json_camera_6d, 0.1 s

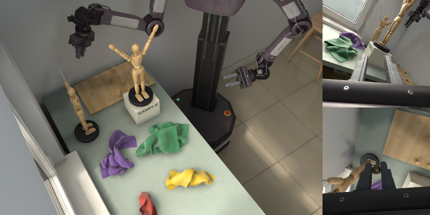R -378 -246 1523, -27 66 70, 59 -46 66, 15. L 339 -136 1679, -93 22 -28, -27 -95 16, 30. Base. Camera 2207, -2 -58 -82
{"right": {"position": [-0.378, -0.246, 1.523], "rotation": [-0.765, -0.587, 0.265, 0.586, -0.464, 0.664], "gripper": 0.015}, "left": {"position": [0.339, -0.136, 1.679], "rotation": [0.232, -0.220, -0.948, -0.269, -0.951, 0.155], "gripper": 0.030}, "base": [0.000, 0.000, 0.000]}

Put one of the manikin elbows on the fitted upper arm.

{"right": {"position": [-0.418, -0.253, 1.488], "rotation": [-0.846, -0.495, 0.198, 0.458, -0.485, 0.744], "gripper": 0.008}, "left": {"position": [0.339, -0.136, 1.679], "rotation": [0.233, -0.220, -0.947, -0.268, -0.951, 0.155], "gripper": 0.030}, "base": [0.000, 0.000, 0.000]}
